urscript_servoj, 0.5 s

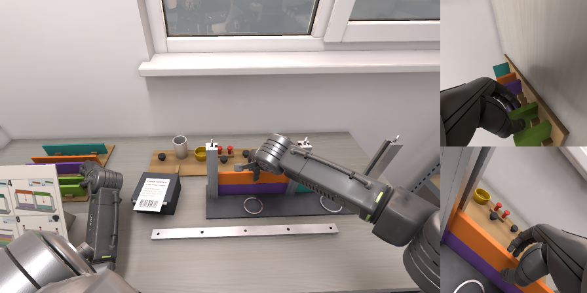R joints 79 -5 -94 69 52 -56 51, 544 189 113, 2 1 -100, 82 57 2, 27, tips 12 20 105, 20 59 105, 6 59 105, -8 34 52, -18 33 46. L joints -4 13 48 101 -31 -56 -24, 271 679 45, -48 71 -51, -83 -56 0, 17, tips 12 -25 104, 20 -54 105, 5 -54 105, -8 -33 56, -18 -33 50. Torso joints 676. Base. Head 32 41. Camera 124 47 604, 63 40 -66, 53 -85 0
servoj([1.3838, -0.0942, -1.6447, 1.2113, 0.9010, -0.9815, 0.8930]) # right
rq_move(170) # right
set_thumb([0.012, 0.020, 0.105]) # right
set_index([0.020, 0.059, 0.105]) # right
set_middle([0.006, 0.059, 0.105]) # right
set_ring([-0.008, 0.034, 0.052]) # right
set_little([-0.018, 0.033, 0.046]) # right
servoj([-0.0712, 0.2224, 0.8321, 1.7544, -0.5474, -0.9691, -0.4176]) # left
rq_move(201) # left
set_thumb([0.012, -0.025, 0.104]) # left
set_index([0.020, -0.054, 0.105]) # left
set_middle([0.005, -0.054, 0.105]) # left
set_ring([-0.008, -0.033, 0.056]) # left
set_little([-0.018, -0.033, 0.050]) # left
set_torso([0.676])
set_base([0.000, 0.000, 0.0000])
set_head([0.5600, 0.7225])

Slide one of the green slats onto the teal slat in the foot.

rq_move(168) # right
set_thumb([0.012, 0.019, 0.105]) # right
set_ring([-0.008, 0.034, 0.055]) # right
set_little([-0.017, 0.032, 0.050]) # right
servoj([-0.0718, 0.2249, 0.8339, 1.7514, -0.5446, -0.9671, -0.4178]) # left
rq_move(234) # left
set_thumb([0.012, -0.030, 0.104]) # left
set_index([0.020, -0.048, 0.105]) # left
set_middle([0.005, -0.047, 0.105]) # left
set_base([0.000, 0.000, 0.0002])
